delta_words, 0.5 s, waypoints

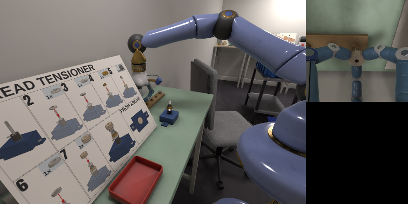R -59 312 631, 1 100 0, -83 1 -55, 21, tips 0 -19 131, 16 9 132, -16 8 131. Base. Camera 357, -1 44 90, 100 1 0

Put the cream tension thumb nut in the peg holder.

R right 2 down 8 away 2 tipaway 0 close 15t500502499i497498498m503498498 B500500500
